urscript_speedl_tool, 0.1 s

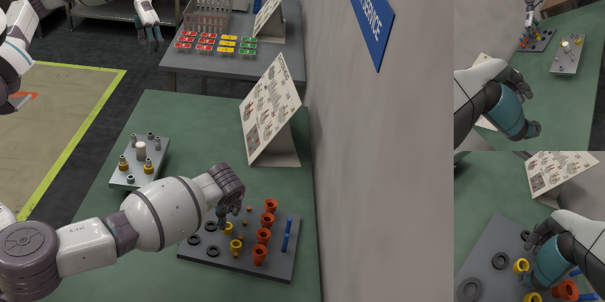R 57 903 913, 0 100 1, 37 -1 93, 45, tips 22 25 153, 34 90 155, 9 90 154. L -256 677 1570, 0 100 0, -62 0 78, 50, tips 21 -23 153, 30 -93 155, 6 -94 154. Base. Camera 981, 4 59 81, 100 -6 0

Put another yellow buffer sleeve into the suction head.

speedl(in_tool([-0.001, -0.004, 0.001, 0.03, 0.00, -0.01]), a=5) # right
rq_move(160) # right
set_thumb([0.000, 0.000, 0.000]) # right
set_index([0.000, 0.000, 0.000]) # right
set_middle([0.000, 0.000, 0.000]) # right
speedl(in_tool([0.000, 0.000, 0.000, 0.00, 0.00, 0.00]), a=5) # left
rq_move(149) # left
set_thumb([0.000, 0.000, 0.000]) # left
set_index([0.000, 0.000, 0.000]) # left
set_middle([0.000, 0.000, 0.000]) # left
set_base([0.000, 0.000, 0.00])
